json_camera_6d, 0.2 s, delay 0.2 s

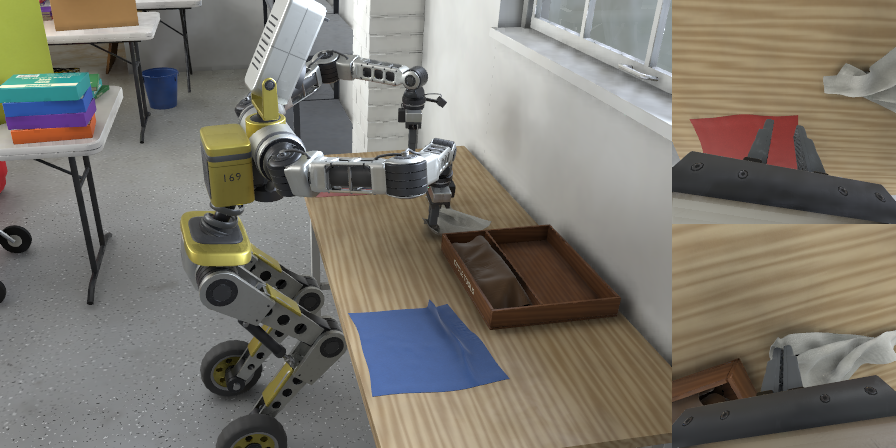R 257 -13 1764, -2 80 60, -10 -60 79, 2. L 231 -240 2022, 1 88 47, -8 46 -88, 29. Base. Camera 866, 0 -89 -47
{"right": {"position": [0.257, -0.013, 1.764], "rotation": [-0.995, 0.047, -0.093, -0.103, -0.603, 0.791], "gripper": 0.002}, "left": {"position": [0.231, -0.240, 2.022], "rotation": [0.997, 0.030, -0.075, -0.081, 0.465, -0.882], "gripper": 0.029}, "base": [0.000, 0.000, 0.000]}

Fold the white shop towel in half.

{"right": {"position": [0.198, 0.000, 1.744], "rotation": [-1.000, -0.006, -0.016, -0.010, -0.548, 0.836], "gripper": 0.000}, "left": {"position": [0.222, -0.214, 1.981], "rotation": [0.983, 0.077, -0.164, -0.181, 0.461, -0.869], "gripper": 0.029}, "base": [0.000, 0.000, 0.000]}
